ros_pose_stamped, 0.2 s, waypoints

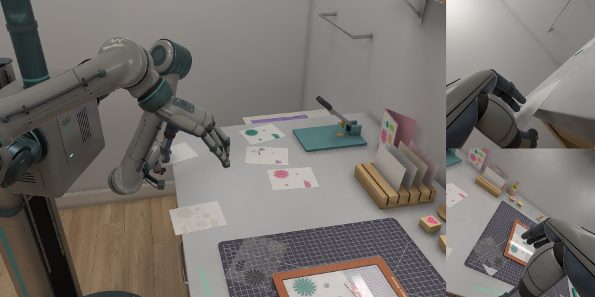R 493 -180 1070, 0 0 -100, 98 22 0, 93, tips 15 -10 122, 21 103 119, 4 105 123, -13 105 119, -28 101 98. L 270 215 787, 7 70 -71, -8 -70 -71, 40, tips 15 -14 122, 21 -72 123, 4 -67 123, -12 -66 119, -28 -102 98. Camera 700 -842 1508, -19 83 -52, 98 21 -2
right_pose: {position: {x: 0.4932, y: -0.1804, z: 1.0704}, orientation: {x: -0.624, y: -0.781, z: 0.001, w: 0.001}}
right_gripper: {position: 0.0931}
right_thumb: {thumb_x: 0.0149, thumb_y: -0.0097, thumb_z: 0.1220}
right_index: {index_x: 0.0213, index_y: 0.1034, index_z: 0.1191}
right_middle: {middle_x: 0.0040, middle_y: 0.1051, middle_z: 0.1229}
right_ring: {ring_x: -0.0125, ring_y: 0.1054, ring_z: 0.1195}
right_little: {little_x: -0.0284, little_y: 0.1015, little_z: 0.0984}
left_pose: {position: {x: 0.2699, y: 0.2149, z: 0.7866}, orientation: {x: -0.922, y: 0.049, z: -0.016, w: 0.383}}
left_gripper: {position: 0.0405}
left_thumb: {thumb_x: 0.0150, thumb_y: -0.0140, thumb_z: 0.1222}
left_index: {index_x: 0.0210, index_y: -0.0724, index_z: 0.1232}
left_middle: {middle_x: 0.0038, middle_y: -0.0665, middle_z: 0.1232}
left_ring: {ring_x: -0.0122, ring_y: -0.0659, ring_z: 0.1194}
left_little: {little_x: -0.0285, little_y: -0.1022, little_z: 0.0977}

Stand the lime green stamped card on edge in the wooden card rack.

right_pose: {position: {x: 0.4934, y: -0.1807, z: 1.0706}, orientation: {x: -0.624, y: -0.781, z: 0.001, w: 0.001}}
left_pose: {position: {x: 0.2690, y: 0.2155, z: 0.7846}, orientation: {x: -0.904, y: 0.052, z: -0.019, w: 0.424}}
left_gripper: {position: 0.0257}
left_thumb: {thumb_x: 0.0150, thumb_y: -0.0229, thumb_z: 0.1222}
left_index: {index_x: 0.0210, index_y: -0.0630, index_z: 0.1231}
left_middle: {middle_x: 0.0038, middle_y: -0.0624, middle_z: 0.1231}
left_ring: {ring_x: -0.0122, ring_y: -0.0624, ring_z: 0.1194}
left_little: {little_x: -0.0284, little_y: -0.1035, little_z: 0.0968}
